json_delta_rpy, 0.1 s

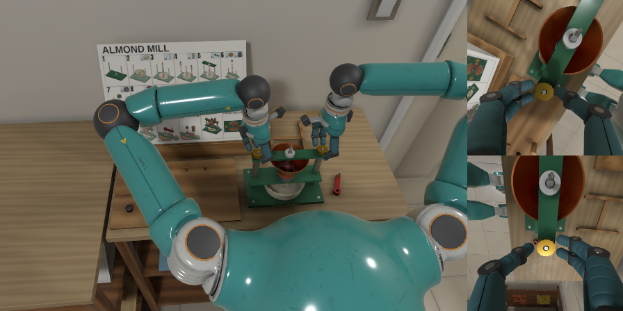R 402 -110 178, 1 0 -100, 100 9 1, 35, tips 0 -26 145, 12 26 147, -12 25 147. L 403 69 178, 11 -13 -99, -91 -41 -5, 34, tips 0 26 146, 12 -25 146, -12 -26 147. Base. Camera -191 207 890, 63 -8 -77, -9 -100 2

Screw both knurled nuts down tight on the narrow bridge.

{"right": {"rotation": {"roll": 0.0, "pitch": -0.1, "yaw": 11.7}}, "left": {"position": {"x": 0.2, "y": -0.6, "z": -0.1}, "rotation": {"roll": -0.2, "pitch": -0.2, "yaw": 11.9}, "grip": 0.28}}
